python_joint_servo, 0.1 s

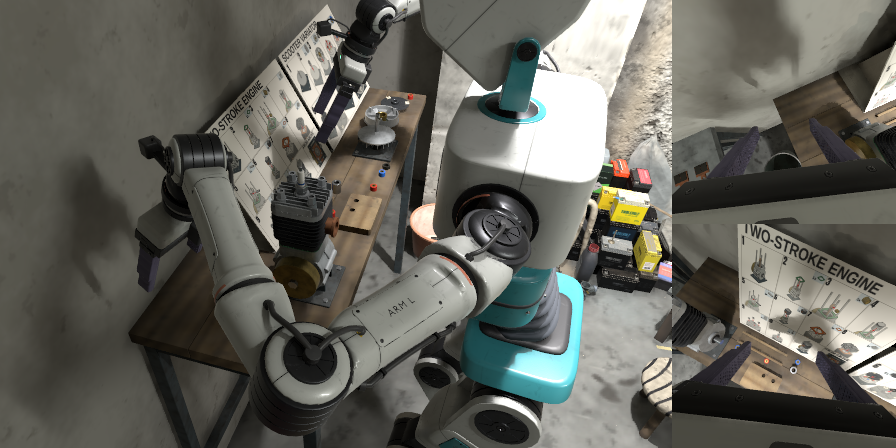R joints 139 51 -125 120 -76 60 36, 469 -180 231, 38 20 -90, 44 -90 -2, 120. L joints 106 68 -88 110 -92 83 32, 508 317 230, 42 -7 -91, -18 -98 0, 93. Torso joints 347. Base. Camera 34 773 824, 29 -70 -65, -92 -39 0
right.servo_j([2.420, 0.893, -2.181, 2.088, -1.331, 1.047, 0.625])
right.gripper.move(0.120)
left.servo_j([1.857, 1.195, -1.541, 1.926, -1.600, 1.442, 0.567])
left.gripper.move(0.093)
torso.move(0.347)
base.move(0.000, 0.000, 0.000)

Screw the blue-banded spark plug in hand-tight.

right.servo_j([2.390, 0.907, -2.147, 2.081, -1.345, 1.078, 0.592])
left.servo_j([1.859, 1.195, -1.541, 1.926, -1.600, 1.444, 0.567])
